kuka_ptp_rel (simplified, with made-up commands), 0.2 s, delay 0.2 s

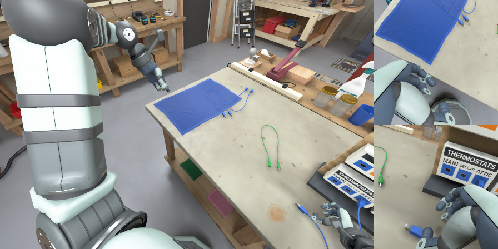R joints 116 71 24 122 0 32 -31, 474 -273 74, 25 51 -83, 90 -44 0, 20, tips 13 17 91, 14 62 91, 5 37 62, -8 34 55. L joints 151 15 -44 86 -68 -52 69, 461 329 351, -20 -80 -57, -58 -38 72, 19, tips 14 -17 90, 14 -62 91, 5 -36 63, -8 -34 56. Torso joints 830. Base. Head 32 49. Camera 120 41 681, 56 35 -75, 53 -85 0

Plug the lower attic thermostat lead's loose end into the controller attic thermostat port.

R: PTP_REL {A1 -3.86, A2 -1.86, A3 -0.02, A4 -2.07, A5 -4.31, A6 -0.70, A7 -1.53}
R: GRIP(20.1)
L: GRIP(19.2)
